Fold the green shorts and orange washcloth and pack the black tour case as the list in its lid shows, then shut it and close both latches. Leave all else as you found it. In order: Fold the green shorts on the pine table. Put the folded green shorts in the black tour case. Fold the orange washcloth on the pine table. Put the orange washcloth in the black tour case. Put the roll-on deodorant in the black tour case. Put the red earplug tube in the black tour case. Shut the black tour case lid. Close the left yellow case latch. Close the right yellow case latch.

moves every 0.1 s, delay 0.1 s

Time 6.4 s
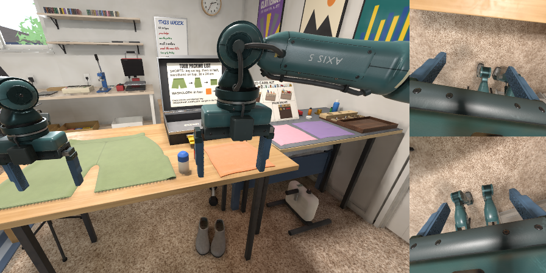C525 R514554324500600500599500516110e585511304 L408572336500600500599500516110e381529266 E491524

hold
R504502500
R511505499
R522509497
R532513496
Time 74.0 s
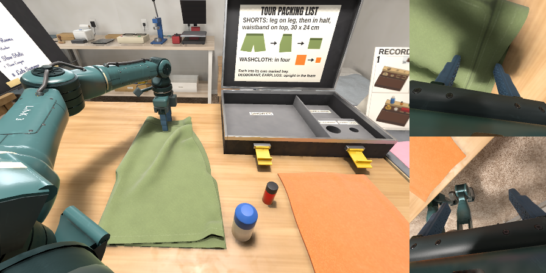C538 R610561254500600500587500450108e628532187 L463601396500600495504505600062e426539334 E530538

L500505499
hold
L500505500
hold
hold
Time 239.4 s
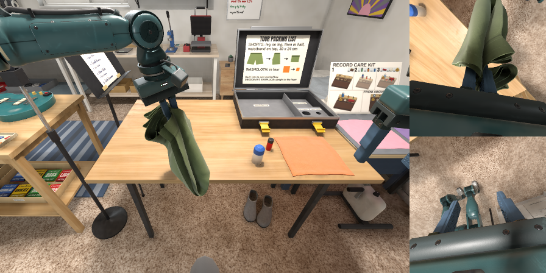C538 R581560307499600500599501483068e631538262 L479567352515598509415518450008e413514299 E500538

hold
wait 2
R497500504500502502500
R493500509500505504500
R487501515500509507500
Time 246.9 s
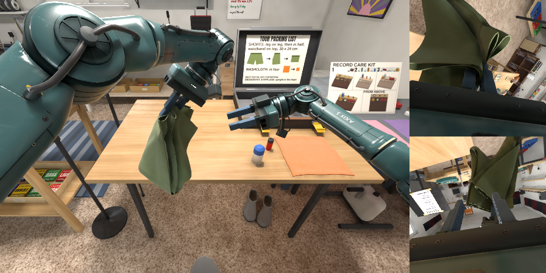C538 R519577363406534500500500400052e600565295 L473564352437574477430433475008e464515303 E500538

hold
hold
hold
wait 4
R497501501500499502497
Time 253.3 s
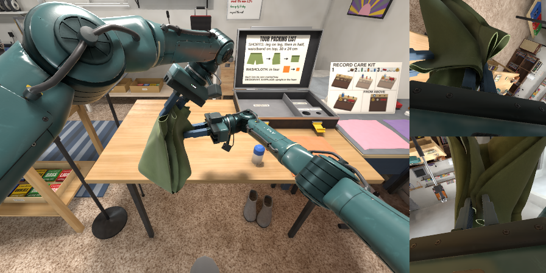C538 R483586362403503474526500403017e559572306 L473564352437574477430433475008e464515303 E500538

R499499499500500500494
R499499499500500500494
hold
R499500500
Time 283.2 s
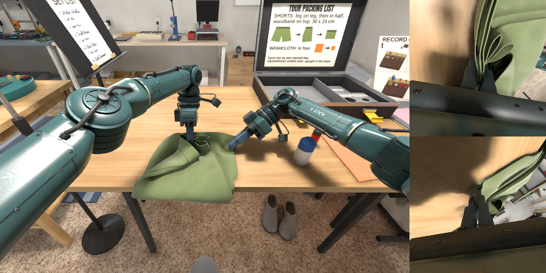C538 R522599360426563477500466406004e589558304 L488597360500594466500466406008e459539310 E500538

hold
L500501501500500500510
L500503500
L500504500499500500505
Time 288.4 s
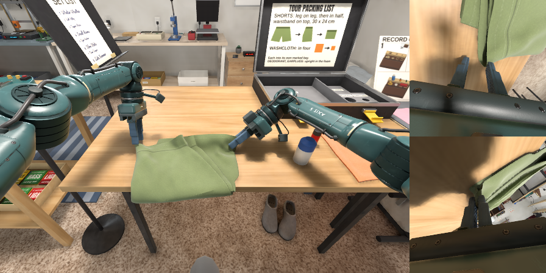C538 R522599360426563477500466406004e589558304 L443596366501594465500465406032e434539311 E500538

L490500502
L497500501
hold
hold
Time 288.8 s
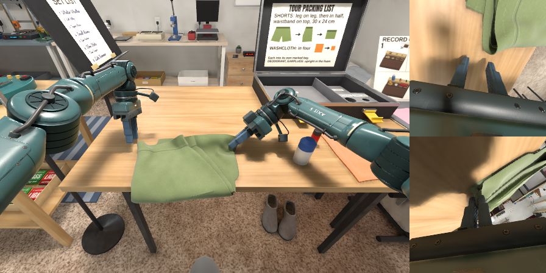C538 R522599360426563477500466406004e589558304 L438596367501594465500465406032e437541311 E500538

hold
R500500501500500500505
R500499501500500500514
hold
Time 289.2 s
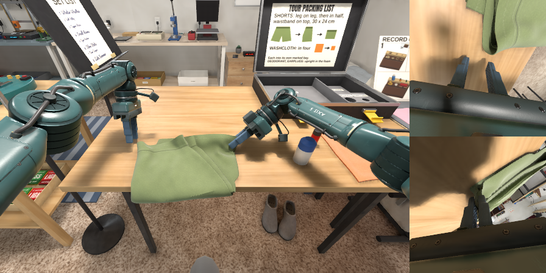C538 R522599360426563477500466406009e589558304 L438596367501594465500465406032e437541311 E500538

R500499501500500500510
R500499502
hold
R499499500
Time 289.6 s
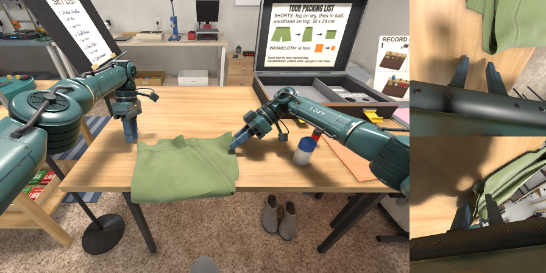C538 R522599361426563477500466406028e589558304 L438596367501594465500465406032e437541311 E500538

hold
hold
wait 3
R502500504 L501494499503500500503
R504499508500500500505 L502487497506500500510e462467493
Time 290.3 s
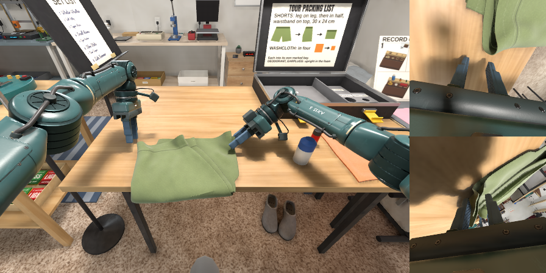C538 R522598361426563477500466406028e589558304 L438596367500594466500466406032e437541311 E500538

R505497512 L504480494509500500500e460460488
R507496515501500500504 L507477493510500500504
R506495511 L509477493513500500500
R506494504500500500503 L510482492513500500503
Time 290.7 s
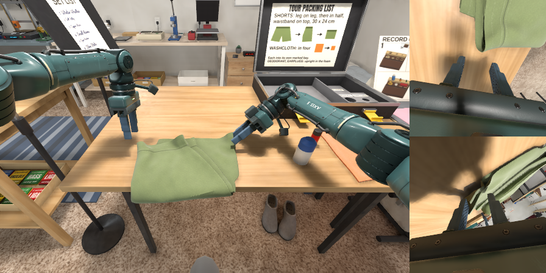C538 R524597367426563477500466406036e583556306 L441588365500598479500479402046e421526306 E500538

R506490501 L511485493513500500500
R506486500500500500503 L512486494514500500503
R505482499 L512488494514500500500
R504481498500500500504 L512490493514500499503
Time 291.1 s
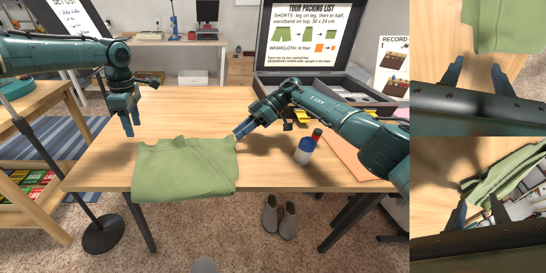C538 R526592367426563477500466406042e583554307 L445581362499600500500500400052e410516299 E500538

R504480498501500500500 L513492493514500499500e488484485
R503481498503500500504 L514493493514500500503
R503481498507500500500 L515494493514500500500
R502482497510500500505 L515495493514500500500
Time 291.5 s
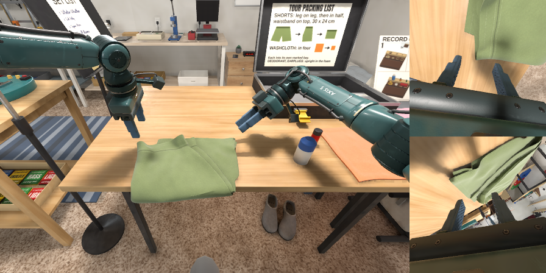C538 R528584366426564479500469405050e587550306 L451578359499598521500521402058e405509292 E500538

R502482494512500500500 L516496493514500500500e493494492
R502482491512500500504 L517495493514501500505e496494494
R501481488512500500500 L517496492514501500500
R500481486512500500504 L517496492514500500503e500495497
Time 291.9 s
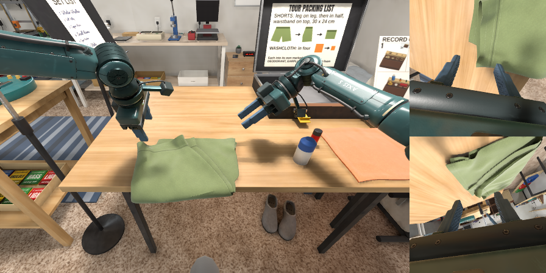C538 R529576363426567491500487401059e597548301 L458576356499591541500541409063e402506289 E500538

R499481483512500500500 L518496492513500499500
R499480482511500500505 L519496492513500499500
R499479480511500500500 L520496491514500500500
R499480480512500500500 L520497491514500500503
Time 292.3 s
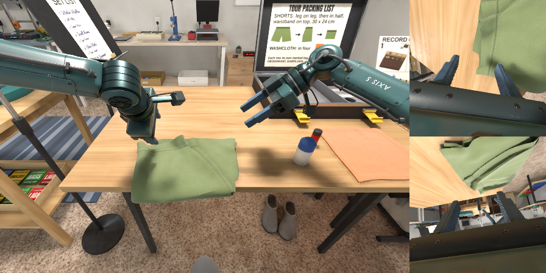C538 R528567356426567503500504400068e608546294 L466574353500581559500559419066e404504288 E500538

R498483483510499500500 L516498493511500500500
R498488488506499500500 L512499495508500500500
R499494493503500500500 L506499497
L502500499501500500500
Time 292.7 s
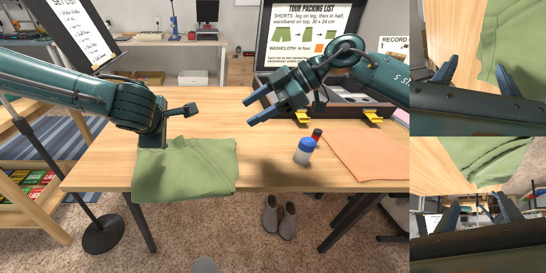C538 R528561350426566511500517402068e614544288 L473574350499571571499571429069e408503290 E500538

hold
hold
hold
B493504500
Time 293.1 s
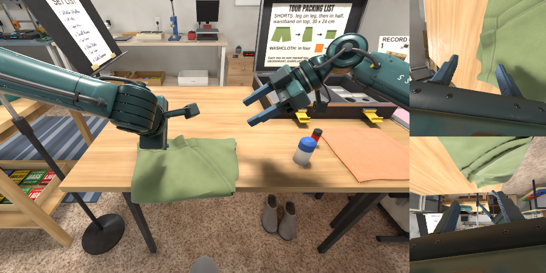C538 R528561349426566512500518402068e614544288 L473573350499571571500571429069e409503290 E500538

B480510499
B466517499
B456522499
B451525499
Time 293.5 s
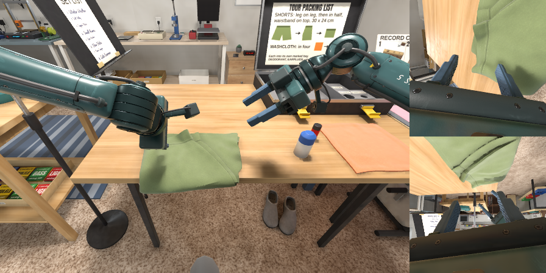C538 R528561349426566512500518402068e615544290 L473573350499571571500571429069e410503293 E500538

B452525498
B458521498
B469515499
B484508500
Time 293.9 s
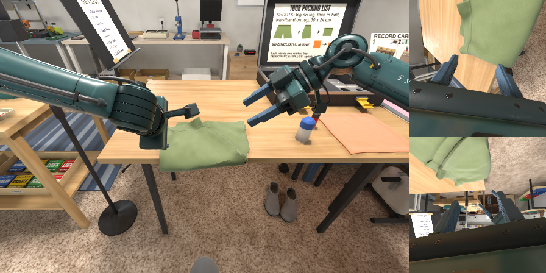C538 R528561349426566512500518402068e615544290 L473573350499571571500571429069e410503293 E500538

hold
hold
hold
hold
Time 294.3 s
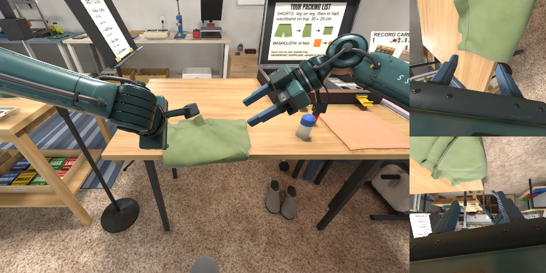C538 R528561349426566512500518402068e614544287 L473573350499571571500571429069e408503290 E500538

hold
hold
L500504498503500500500
L501509495506500500500
L502515491510500500500
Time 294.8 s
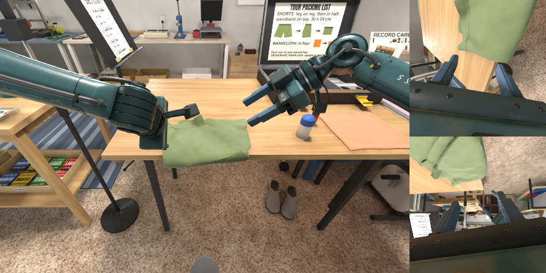C538 R528561349426566512500518402068e614544288 L473574350499569572500572430069e409503291 E500538

L503520488514500500503
L503521488515500500500
L504521490515500499500e513529521
L504520492515500499500e511537521
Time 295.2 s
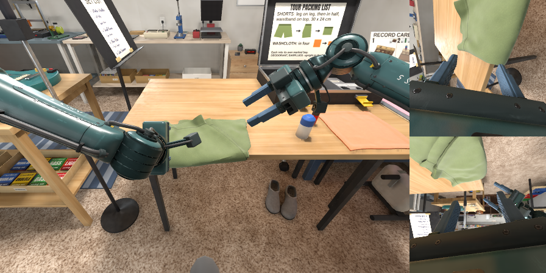C538 R528561349426566512500518402068e614544288 L474582345499555583499583445072e412509297 E500538

L503521494515500499500e510544519
L503521495516500500500e510548517
L503519497516500500500e511546514
L503520497515500500500e510546510
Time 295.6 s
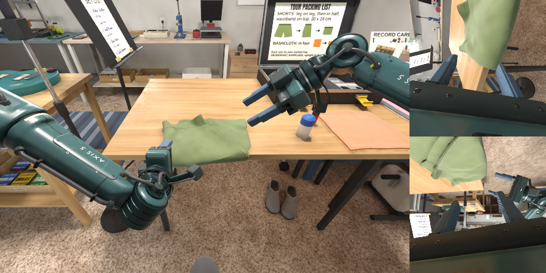C538 R528561349426566512500518402068e614544288 L475590342499535594500594465072e417527305 E500538

L503520497515500500500
L503521497515500500500e510546503
L503518498515500500500e505545499
L500515499512500500500e503535497
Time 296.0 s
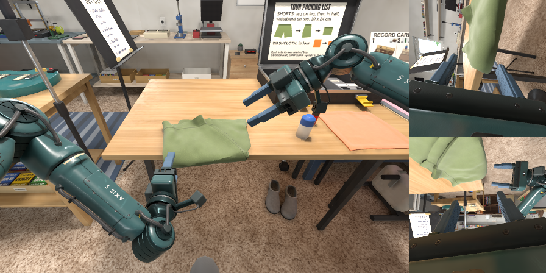C538 R528561349426566512500518402068e614544288 L477599341499513599500599487072e422546308 E500538

L501510499509500500500e504524497
L501505500
hold
hold
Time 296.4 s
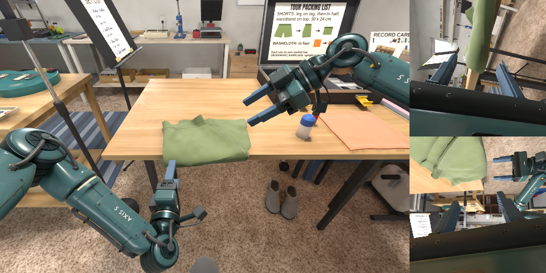C538 R528561349426566512500518402068e614544288 L477604341499500600500600500072e423557307 E500538

hold
R499500500
R496500501500501502500
R492500501499502504500
R488501502499503506500
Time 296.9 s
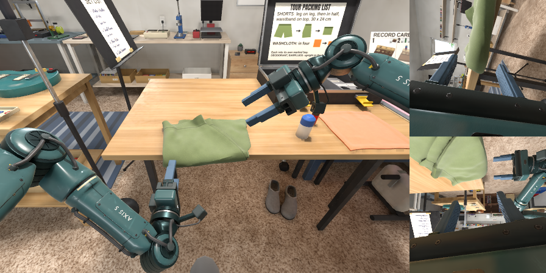C538 R527561350425565512499517402068e614544288 L477604341499500600500600500072e423557307 E500538

R484501502499503507500e498503502
R480501503498504509500e498502502
R477500503498506511500
R475500503497507513500
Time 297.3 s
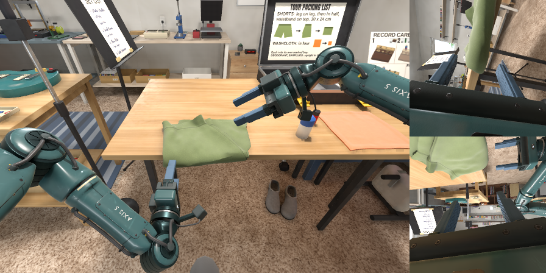C538 R519561351418556515491514401068e613545289 L477604341499500600500600500072e423557307 E500538

R474499502496507515500e497510502
R472498502494508517500e496508503
R472498503493509518500e496509503
R474498503492510520500e496513502
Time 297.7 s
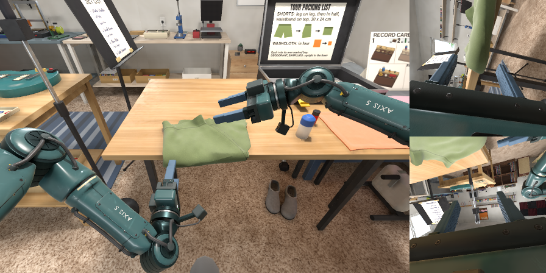C538 R507560351410537522478504403068e612549290 L477604341499500600500600500072e423557307 E500538

R476497502491511521500 L500500500
R478496502490512521500
R481498503488513522500
R486499504487514523500
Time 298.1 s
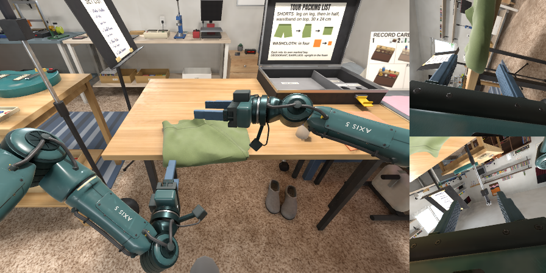C538 R497559352407513534464481409068e610555291 L477604341499500600500600500072e423557307 E500538

R490501503486515524500
R495503503485515524500
R500505504485515523500
R505509503484516522500e493518499
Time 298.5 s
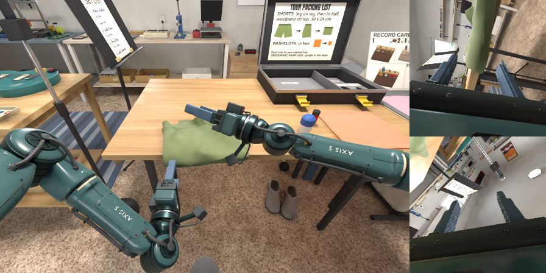C538 R493560354416491553459449425068e607561292 L477604341499500600500600500072e423557307 E500538

R509512502484517522500e494515499
R512515500484517521500e493516499
R515519499484517520500e493516498
R519522497484518519500e493515498
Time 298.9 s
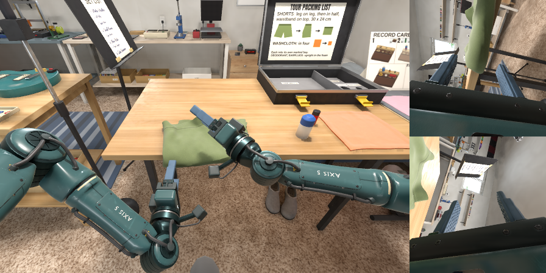C538 R499566354439483577466418455068e604570291 L477604341499500600500600500072e423557307 E500538

R521523495485518517500e493515498
R521525492485517515500e493515497
R522525491487517514500e494513497
R522525489488516513500e494512497
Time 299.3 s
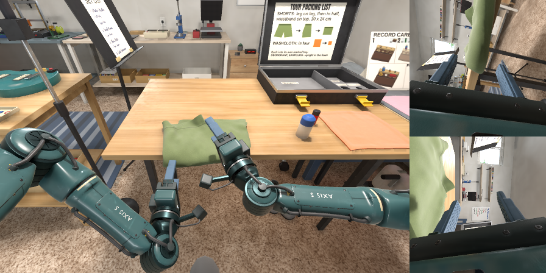C538 R506575351461488591477405478068e602575290 L477604341499500600500600500072e423557307 E500538

R521524487488515511500e494512497
R520522486489514509500e495511497
R518521486491513508500e495510497
R516519486492512506500e495509497
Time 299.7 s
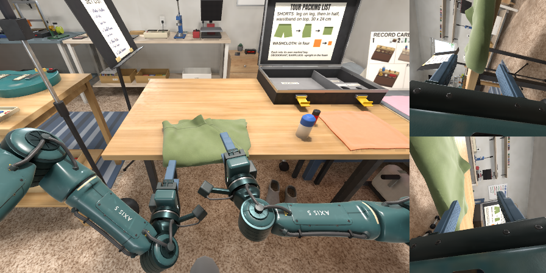C538 R516585345483500599491400499068e600579288 L477604341499500600500600500072e423557307 E500538

R514514488494510505500e496507498
R512512489495508504500e497506498
R509510491496506503500e498504499
R506507494497505502500
